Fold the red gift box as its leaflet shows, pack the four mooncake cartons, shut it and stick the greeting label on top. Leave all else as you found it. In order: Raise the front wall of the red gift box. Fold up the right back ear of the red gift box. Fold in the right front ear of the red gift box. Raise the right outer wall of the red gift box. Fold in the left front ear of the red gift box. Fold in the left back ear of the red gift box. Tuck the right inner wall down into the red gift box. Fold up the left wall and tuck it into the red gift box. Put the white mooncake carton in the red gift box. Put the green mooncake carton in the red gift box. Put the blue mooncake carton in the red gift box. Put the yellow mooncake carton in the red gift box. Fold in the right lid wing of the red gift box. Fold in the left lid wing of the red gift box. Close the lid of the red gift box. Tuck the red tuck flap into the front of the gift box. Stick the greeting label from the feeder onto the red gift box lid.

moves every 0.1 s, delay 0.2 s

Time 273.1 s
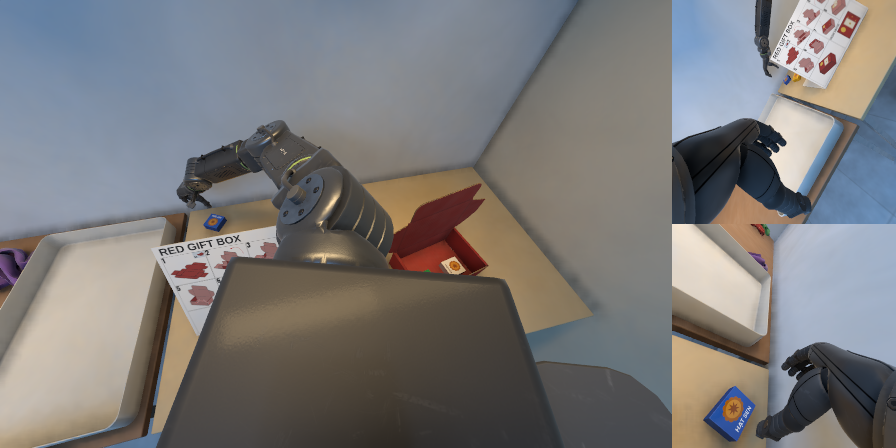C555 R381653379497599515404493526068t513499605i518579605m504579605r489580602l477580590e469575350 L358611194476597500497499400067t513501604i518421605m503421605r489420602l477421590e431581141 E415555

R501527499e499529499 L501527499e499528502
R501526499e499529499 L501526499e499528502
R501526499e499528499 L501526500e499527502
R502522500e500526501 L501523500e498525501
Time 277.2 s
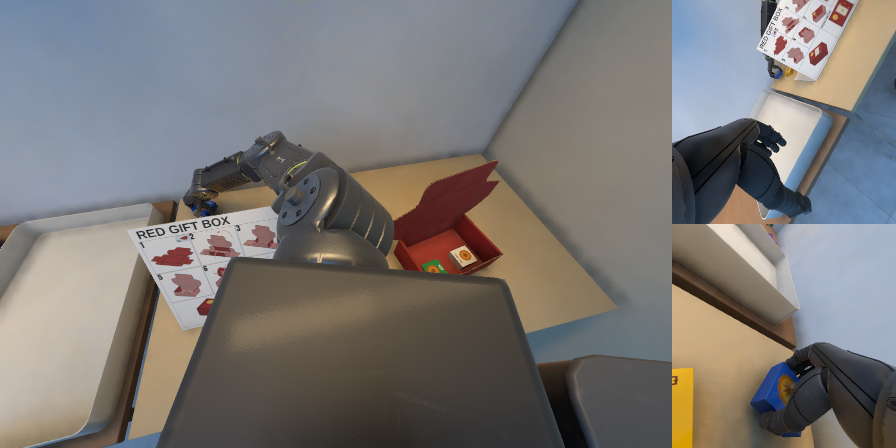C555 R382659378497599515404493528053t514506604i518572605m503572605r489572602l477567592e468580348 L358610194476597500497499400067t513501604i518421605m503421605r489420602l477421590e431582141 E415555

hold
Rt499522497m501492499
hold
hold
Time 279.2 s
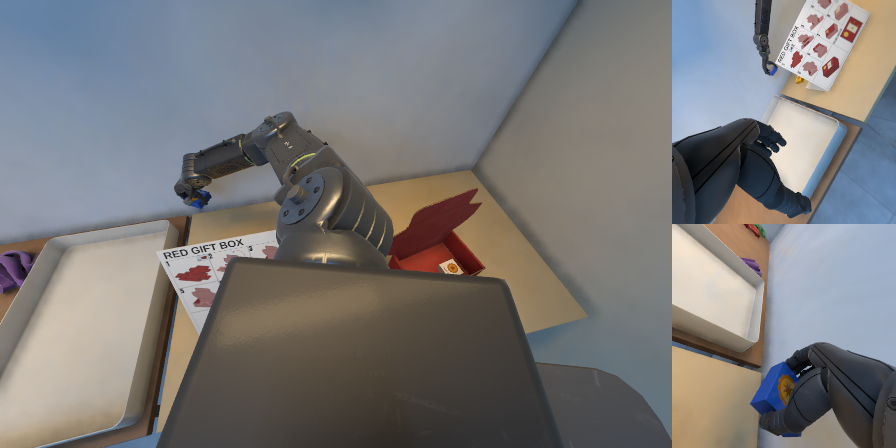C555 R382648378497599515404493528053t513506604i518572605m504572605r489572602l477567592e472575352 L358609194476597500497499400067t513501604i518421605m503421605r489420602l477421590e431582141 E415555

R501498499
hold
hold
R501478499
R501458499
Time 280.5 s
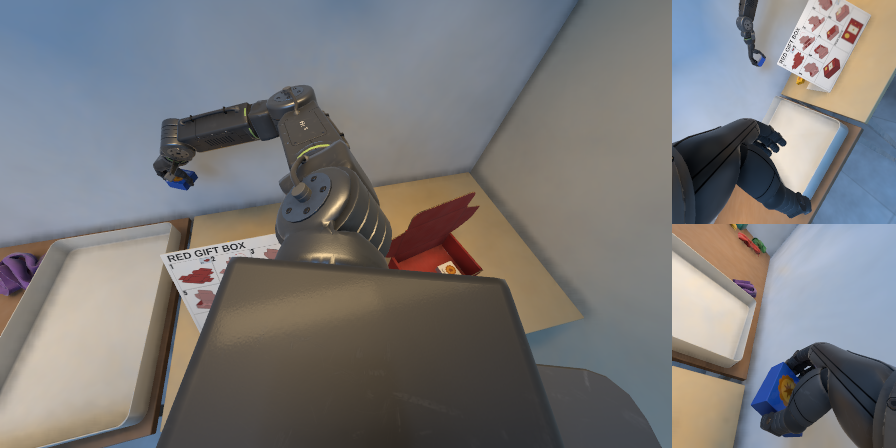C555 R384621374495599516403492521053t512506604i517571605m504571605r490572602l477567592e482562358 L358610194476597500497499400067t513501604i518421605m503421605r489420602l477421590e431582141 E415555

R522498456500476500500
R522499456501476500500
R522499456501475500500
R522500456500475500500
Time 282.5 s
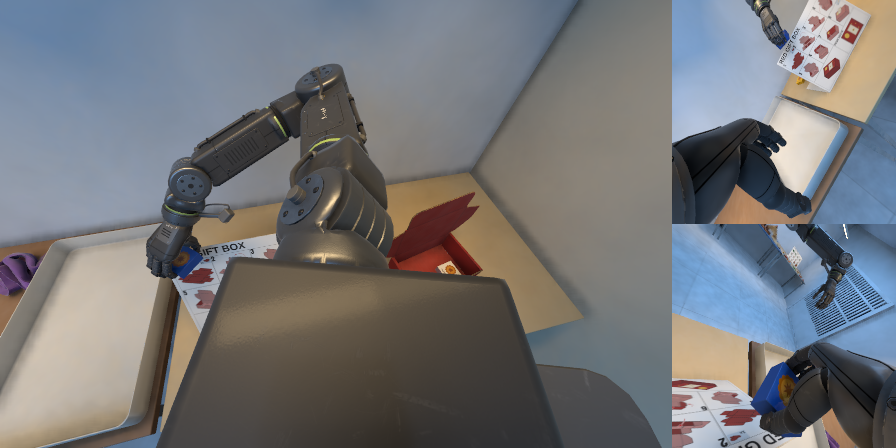C555 R415618305478598502459492409053t513506604i517571605m504571605r490572602l477567592e494556361 L358610194476597500497499400067t513501604i518421605m503421605r489420602l477421590e431582141 E415555

R515499470500483500500
Rt501523497m499493499r500497499
hold
hold
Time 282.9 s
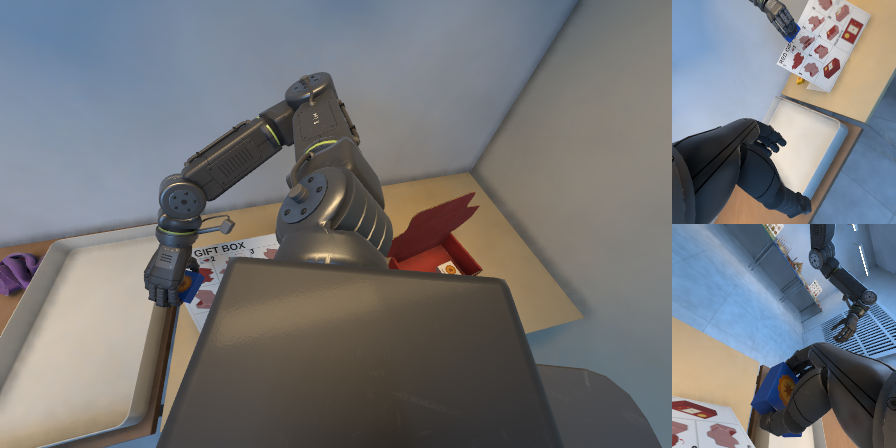C555 R421618292478597497483494402053t513506604i517571605m504571605r490572602l477567592e489559360 L358610194476597500497499400067t513501604i518421605m503421605r489420602l477421590e431582141 E415555

hold
R501499499
B499500498
B495499491
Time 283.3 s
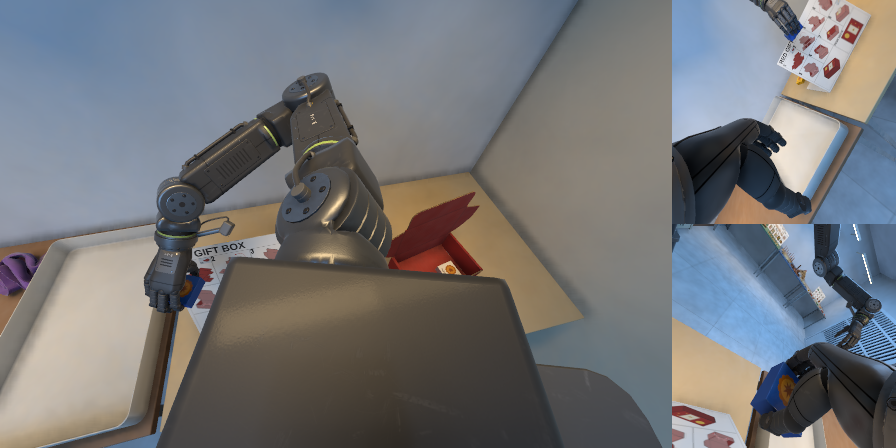C555 R422618290478598496487493401053t513506604i517571605m503571605r489572602l477567592e489559360 L358610194476597500497499400067t513501604i518421605m503421605r489420602l477421590e431582141 E415555

B490499482
B485498472
B480498463
B475497454
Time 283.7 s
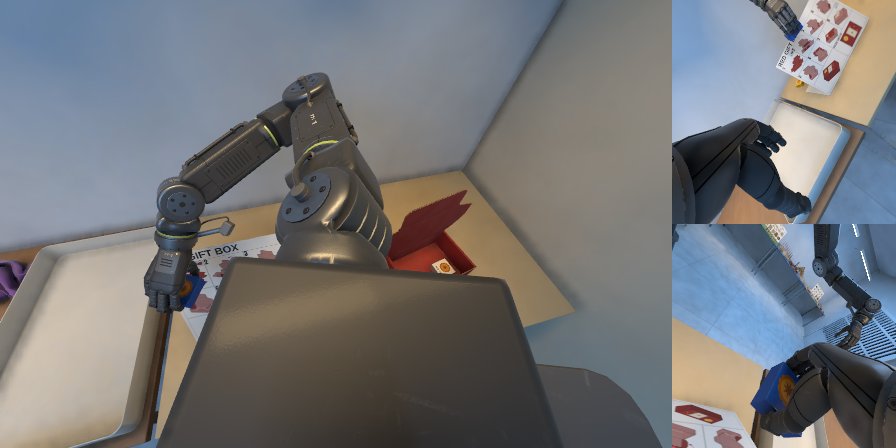C555 R422618290478598496487493401053t513506604i517571605m502571605r489572602l477567592e488559360 L358610194476597500497500400067t513501604i518421605m503421605r489420602l477421590e433582140 E415555

B471497447
B468497440
B465498433
B462497428
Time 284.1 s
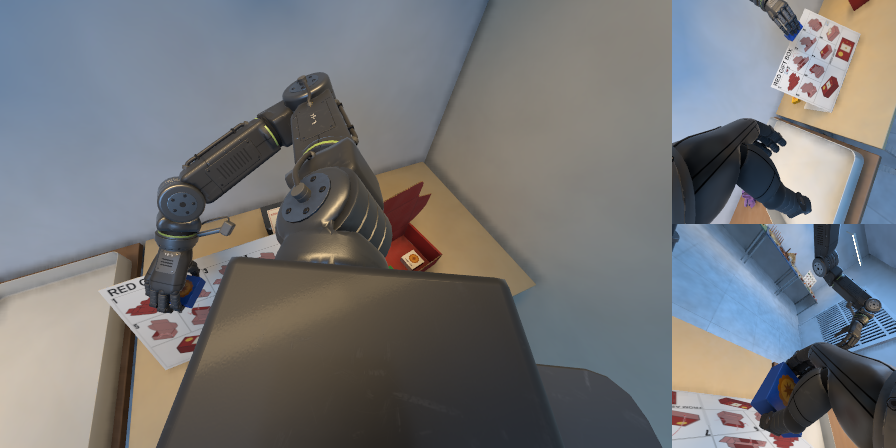C555 R422618290478598496487493401053t513506604i517571605m502571605r489572602l477567592e485559359 L358610194476597500497499400067t513501604i518421605m503421605r489420602l477421590e432582139 E415555

B459497425
B458497422
B457497420
B457497420
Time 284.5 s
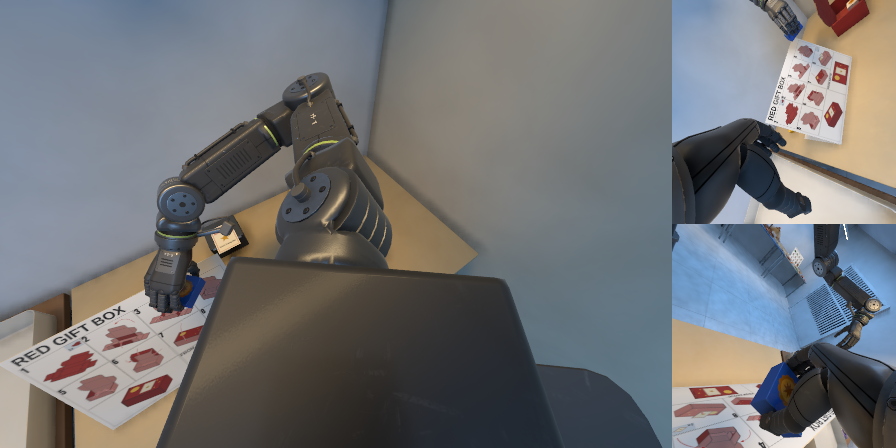C555 R422618290478598496487493401053t513506604i517571605m502571605r489572602l477567592e489559360 L358610194476597500497499400067t513501604i518421605m503421605r489420602l477421590e432582141 E415555

B457497421
B459497423
B460497426
B462497430
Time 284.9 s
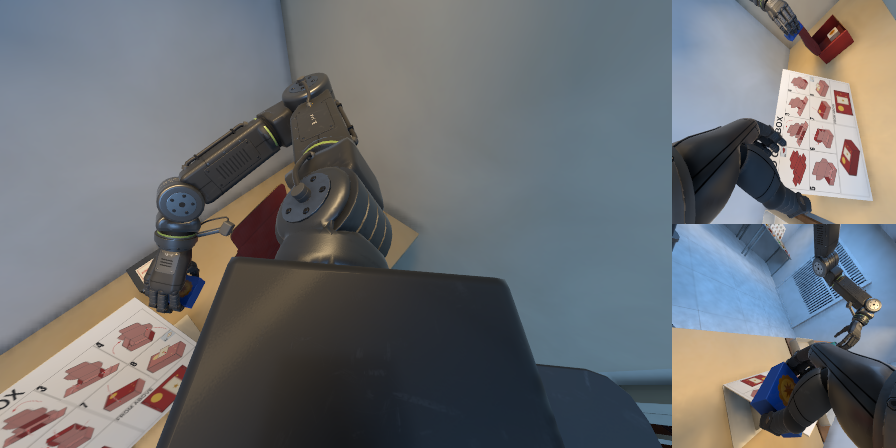C555 R422618290478598496487493401053t513506604i517571605m502571605r489572602l477567592e482559359 L358610194476597500497499400067t513501604i518421605m503421605r489420602l477421590e431582138 E415555

Rt500522497i501488499m501493499r500496500l499501500 B466498436
B470498442
B473497449
B477497458
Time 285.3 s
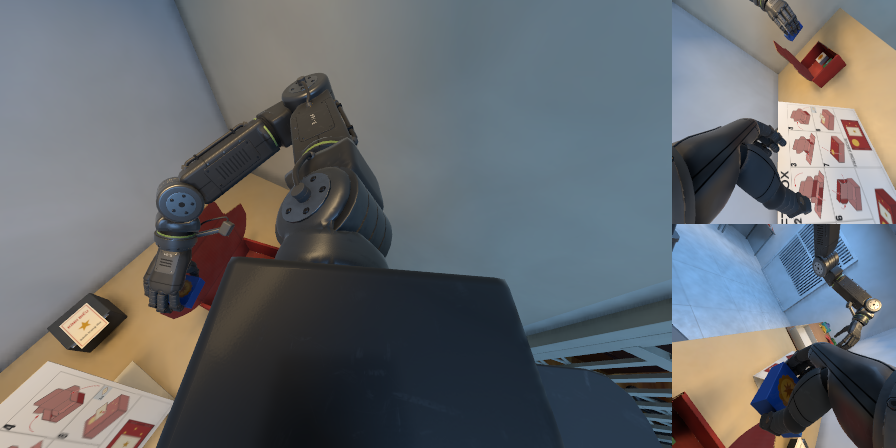C555 R421618290478597496487493401053t513506604i518571605m503571605r489572602l477567592e483559359 L357609194476597500497499400067t513501604i518421605m503421605r489420602l477421590e430582139 E415555

B482498467
B487499476
B492499485
hold
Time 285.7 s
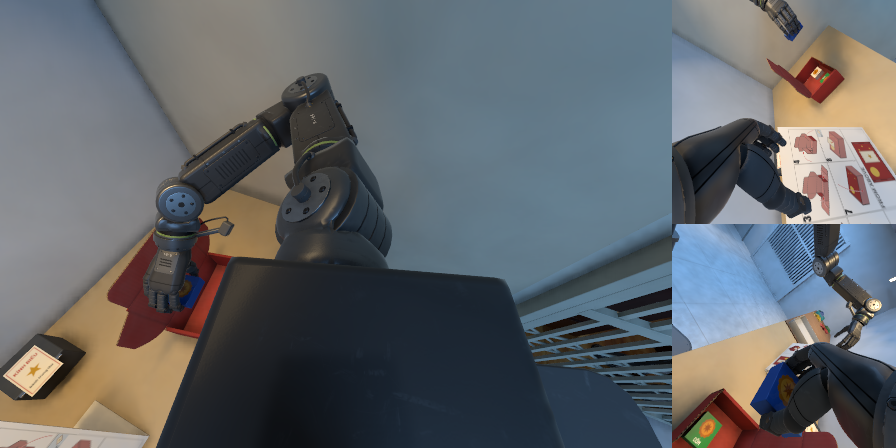C555 R421618290478597496487493401053t513506604i518571605m503571605r489572602l476567592e486559359 L357610194476597500497499400067t513501604i518421605m503421605r489420602l477421590e430582140 E415555

hold
hold
hold
hold
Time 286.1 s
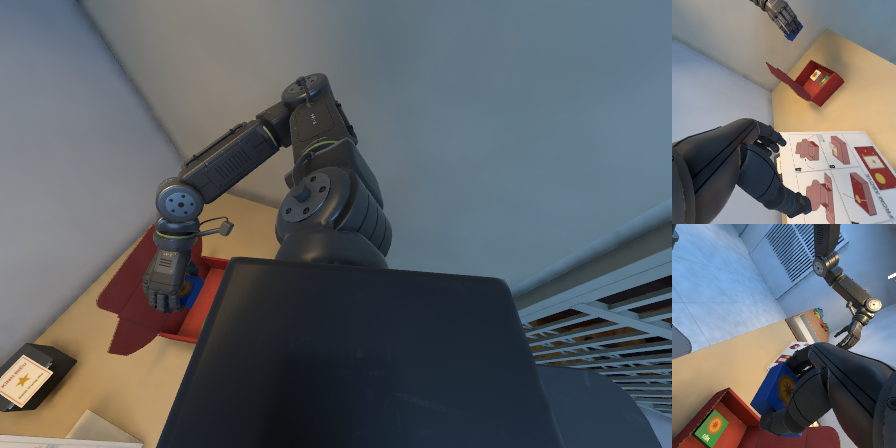C555 R421618290478598496487493401053t513506604i518571605m503571605r489572602l476567592e488559360 L357610194476597500497499400067t513501604i518421605m503421605r489420602l477421590e430582141 E415555

R501501500
R491516501
R480533501
R471548502
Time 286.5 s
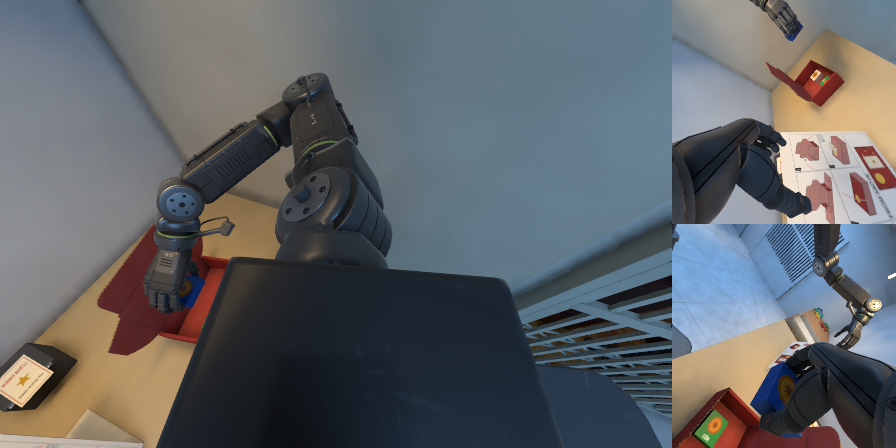C555 R421618290478597496487493401053t513506604i518571605m503571605r489572602l476567592e488559360 L358610194476597500497499400067t513501604i518421605m503421605r489420602l477421590e431582141 E415555

R468555503
R467558503
R468558503
R468558503
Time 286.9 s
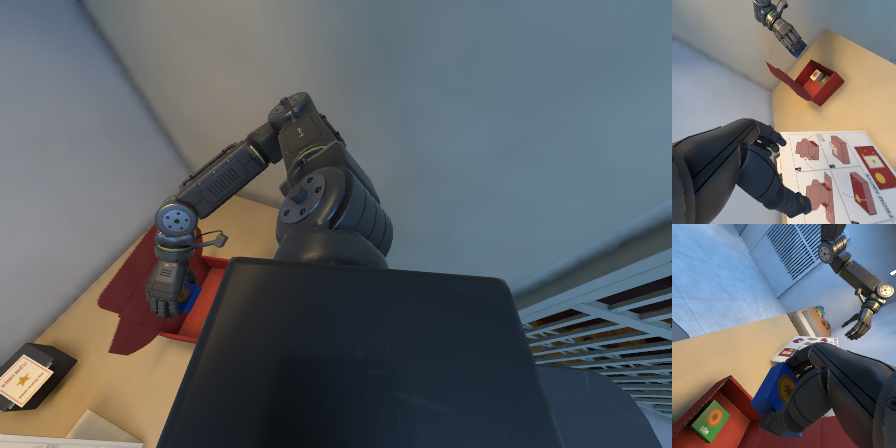C555 R412633291479598496487493401053t513506604i518571605m503571605r489572602l476567592e481567357 L358610194476597500497499400067t513501604i518421605m503421605r489420602l477421590e431582141 E415555

R467558503
R467558503e470536470
R469558502e471536466
R475557502e475535465
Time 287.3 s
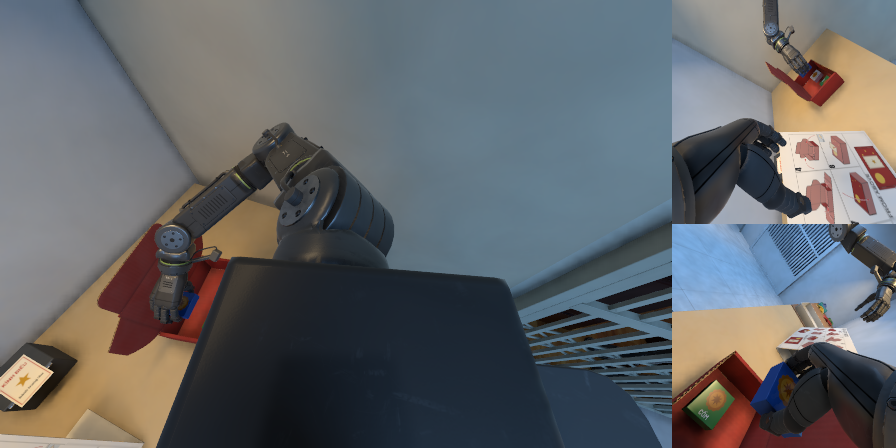C555 R401652292479598495487493401053t513506604i518571605m503571605r489572602l476567592e472578350 L358610194476597500497499400067t513501604i518421605m503421605r489420602l477421590e431582141 E415555

R482555501
R491552501
R497549500
R500545500
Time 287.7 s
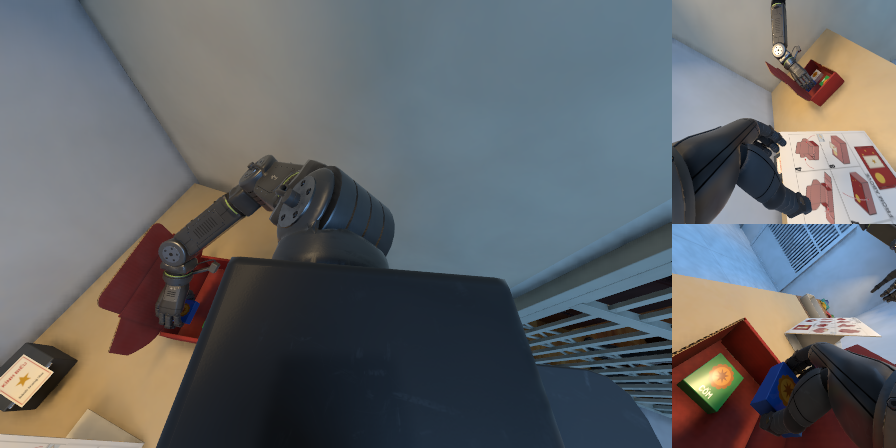C555 R393671293479598495487492401053t513506604i518571605m503571605r489572602l476567592e464590340 L358610194476597500497499400067t513501604i518421605m503421605r489420602l477421590e431582141 E415555

R501541500
R501533500
R501524499
R502514499
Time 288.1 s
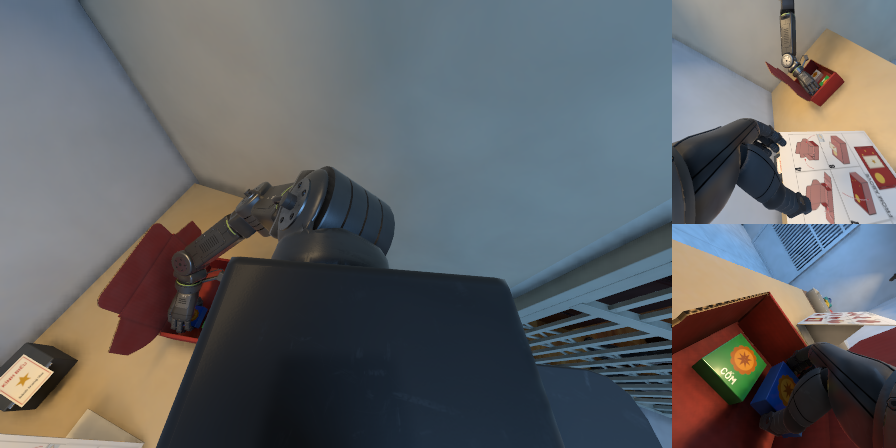C555 R392686293479598496487493401053t513506604i518571605m503571605r489572602l476567592e461599329 L358610194476597500497499400067t513501604i518421605m503421605r489420602l477421590e431582141 E415555

R502506499
hold
hold
hold
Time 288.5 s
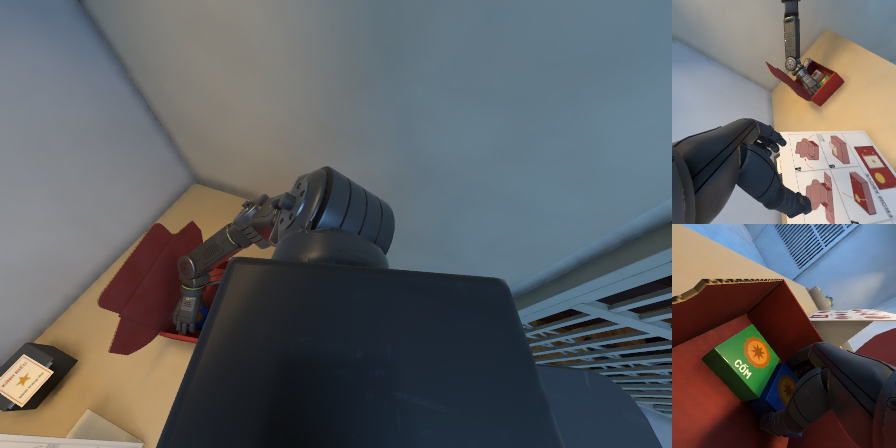C555 R392691293478598496487493401053t513506604i518571605m503571605r489572602l476567592e460603324 L358610194476597500497499400067t513501604i518421605m503421605r489420602l477421590e431582141 E415555

hold
Rt500517499i499491500m500495500r501497500l501500500
Rt500506500i500497500m500498500r500499500l501500500
Rt500499500i500501500m500501500r500501500l500501500
Rt500499500i500501500m500501500r500501500l499502500
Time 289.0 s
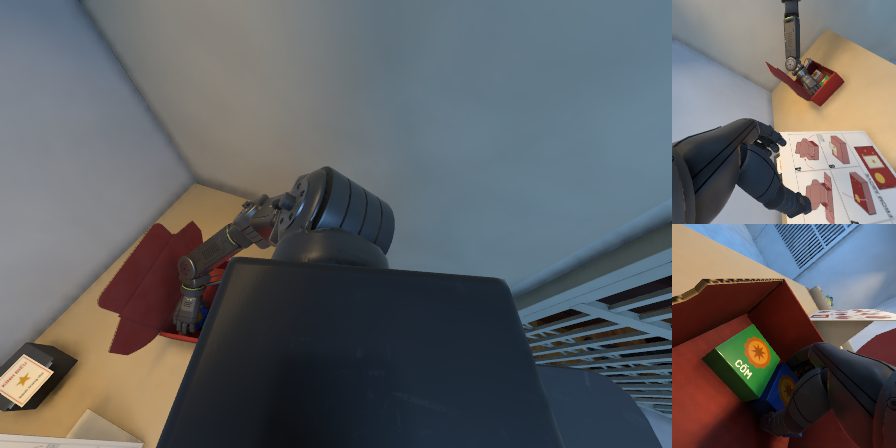C555 R392691293478598496487493401053t513506604i518571605m503572605r490572602l476568592e460603324 L358610194476597500497499400067t513501604i518421605m503421605r489420602l477421590e431582141 E415555

Rt500499500i500502500m500502500r500502500l499503500
R501499500t500498500i500502500m500503500r500503500l500503500
Rt500495500i500505500m500506500r500506500l500506500
Ri500506500r500506500l501510498
Rt500497500r500504500
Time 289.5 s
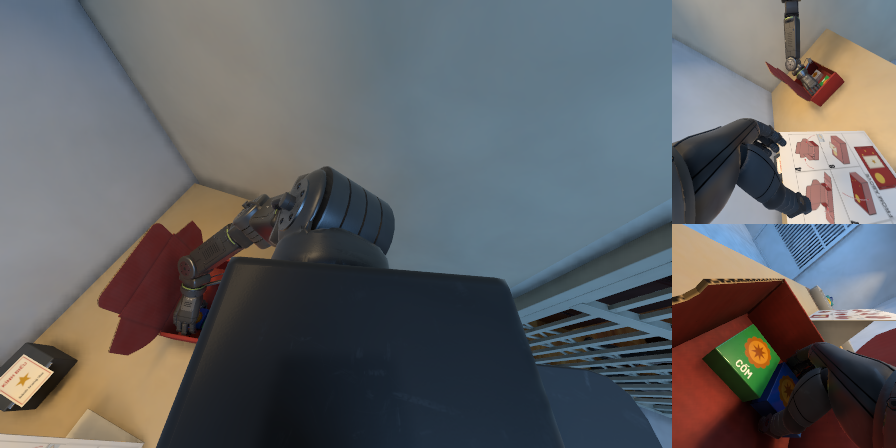C555 R392691293478598496487493401058t513503604i518574605m503574605r489574602l476570592e460603324 L358610194476597500497499400067t513501604i518421605m503421605r489420602l477421590e431582141 E415555

hold
Rt500501500
hold
hold
E507498
